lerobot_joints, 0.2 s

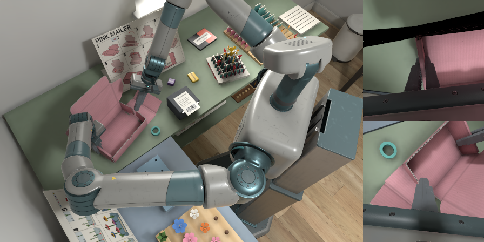R joints 119 11 -146 114 -112 14 -5, 586 -2 105, 22 39 -89, 82 42 39, 0. L joints 95 33 -119 87 -84 64 -138, 666 227 28, 0 0 -100, -18 -98 0, 9. Torso joints 684. Base. Camera 162 520 1185, 17 -44 -88, -91 -41 3
{"right_j1.pos": 119.2, "right_j2.pos": 10.9, "right_j3.pos": -145.7, "right_j4.pos": 113.5, "right_j5.pos": -112.0, "right_j6.pos": 13.6, "right_j7.pos": -4.8, "right_grip.pos": 0, "left_j1.pos": 94.7, "left_j2.pos": 32.5, "left_j3.pos": -119.0, "left_j4.pos": 86.6, "left_j5.pos": -83.9, "left_j6.pos": 63.6, "left_j7.pos": -138.5, "left_grip.pos": 7, "t1.pos": 684.4, "forward.pos": 0.0, "left.pos": 0.0, "turn_left.pos": 0.0}

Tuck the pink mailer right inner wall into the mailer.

{"right_j1.pos": 119.4, "right_j2.pos": 13.3, "right_j3.pos": -148.0, "right_j4.pos": 112.2, "right_j5.pos": -91.3, "right_j6.pos": 12.2, "right_j7.pos": -38.8, "right_grip.pos": 0, "left_j1.pos": 94.6, "left_j2.pos": 32.5, "left_j3.pos": -119.0, "left_j4.pos": 86.5, "left_j5.pos": -83.9, "left_j6.pos": 63.5, "left_j7.pos": -138.5, "left_grip.pos": 0, "t1.pos": 684.9, "forward.pos": 0.0, "left.pos": 0.0, "turn_left.pos": 0.0}
